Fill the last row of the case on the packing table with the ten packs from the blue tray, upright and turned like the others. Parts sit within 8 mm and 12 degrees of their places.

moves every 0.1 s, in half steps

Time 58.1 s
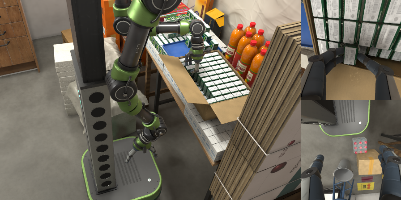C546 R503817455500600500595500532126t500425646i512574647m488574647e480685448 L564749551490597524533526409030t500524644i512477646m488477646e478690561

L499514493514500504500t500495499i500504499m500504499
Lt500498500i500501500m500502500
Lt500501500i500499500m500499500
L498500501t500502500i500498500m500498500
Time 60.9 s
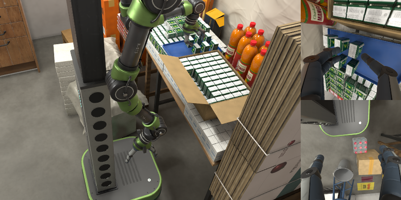C546 R503817455500600500595500532126t500425646i512574647m488574647e480685448 L577741603544588518420547463048t500533646i512468646m488468646e487689567

L501502510501510502500
hold
hold
hold
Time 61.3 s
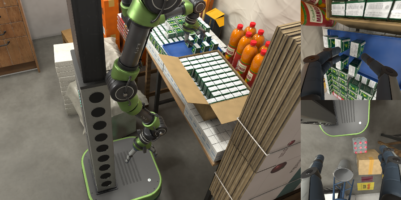C546 R503817455500600500595500532126t500425646i512574647m488574647e480685448 L577742604544588517418547467048t500533646i512468646m488468646e488688568

hold
hold
L501526502500498506500
L504550502496498511500
L504562502494498515500
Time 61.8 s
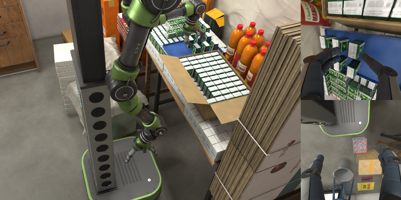C546 R503817455500600500595500532126t500425646i512574647m488574647e480685448 L577746604541590516417544466048t500533646i512468646m488468646e490688568

L504554502495500512500
L501538502496500508500
L497522500
L492504496
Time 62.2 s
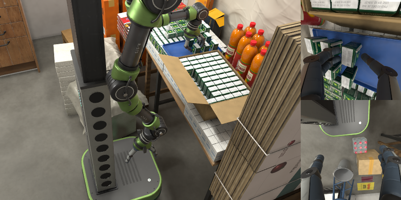C546 R503817455500600500595500532126t500425646i512574647m488574647e480685448 L578754605535593514414538465048t500533646i512468646m488468646e494687570

L485492494t500499500
L484486493t500496499i500502500m500503500
L484484493t500493498i500505499m500505499
L485486494t500491498i500507499m500507499
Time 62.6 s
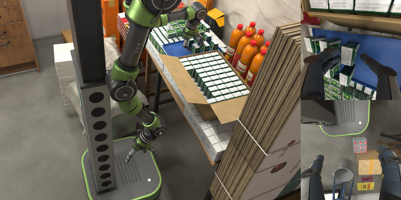C546 R503817455500600500595500532126t500425646i512574647m488574647e480685448 L575752604535593514414538465043t500530645i512470646m488470646e492687569

L486488493t500495499i500505499m500504499
Lt500494499i500505499m500505499
L495496497t500500502i500501501m500501501
Lt500503501i500502501m500503501
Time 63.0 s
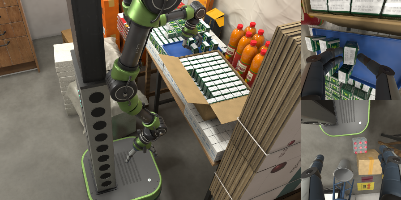C546 R503817455500600500595500532126t500425646i512574647m488574647e480685448 L574751603535593514414538465032t500524644i512475646m488475646e490688568

Lt500501501i500499501m500499501
Lt500496499i500502500m500502500
Lt500491498i500506499m500505499
hold
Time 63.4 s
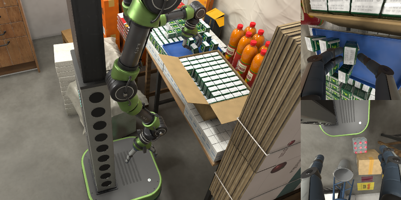C546 R503817455500600500595500532126t500425646i512574647m488574647e480685448 L574751603535593514414538465031t500523645i512475646m488475646e490688568

L497494500502500499500t500493498i500507498m500507498
L497466500505500491500t500493498
L496434495507498481500
L494408484508490472500i500506499
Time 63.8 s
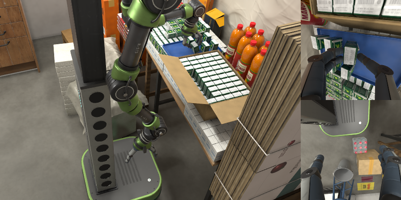C546 R503817455500600500595500532126t500425646i512574647m488574647e480685448 L574746603540590516416543466030t500523645i512476646m488476646e487689567

L491400468503478469500
L489428447491464476500
L488462429478452487500
L490488420469446497500
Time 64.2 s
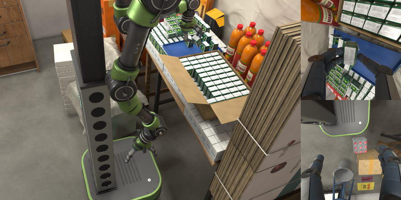C546 R502817455500600500595500532126t500425646i512574647m488574647e480685448 L572732595549585522432552449030t500523645i512476646m488476646e477690563

L490498420465446506500
L491498421465446511500
L490500422466446515500
L491498424466446518500
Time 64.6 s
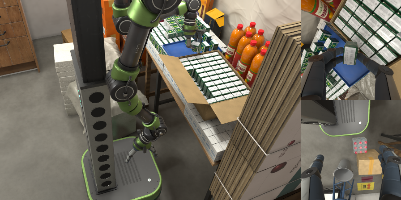C546 R503817455500600500595500532126t500425646i512574647m488574647e480685448 L571732580537591519453536419030t500523645i512476646m488476646e477690562

L491498424467446523500
L492498426471446524500
L492498426474444525500
L491498424475442523500
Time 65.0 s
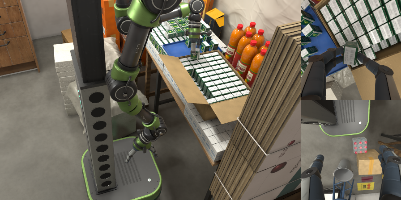C546 R503817455500600500595500532126t500425646i512574647m488574647e480685448 L569732567518598511480514403030t500523645i512476646m488476646e479690562

L488500421477442522500
L487502419479440518500
L487504422480440514500
L489504434484450509500
